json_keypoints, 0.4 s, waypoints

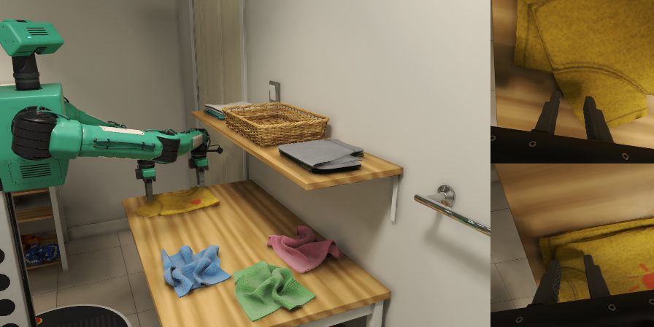R 651 165 45, 0 0 -100, -1 -100 0, 31. L 420 119 46, -1 0 -100, 1 -100 0, 31. Base. Camera 201 -1530 679, 35 89 -30, 93 -37 -2
{"right": {"points": [651.0, 165.6, 165.0, 651.5, 190.8, 45.0, 651.2, 140.2, 45.0]}, "left": {"points": [421.3, 118.7, 166.3, 420.2, 93.1, 46.4, 420.0, 144.1, 46.3]}, "base": [0.0, 0.0, 0.000]}

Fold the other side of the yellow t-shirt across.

{"right": {"points": [647.8, 167.2, 167.2, 648.6, 192.2, 47.1, 648.3, 141.6, 47.3]}, "left": {"points": [418.2, 120.1, 167.6, 417.4, 94.3, 47.6, 417.1, 145.4, 47.5]}, "base": [8.8, -4.9, 0.000]}
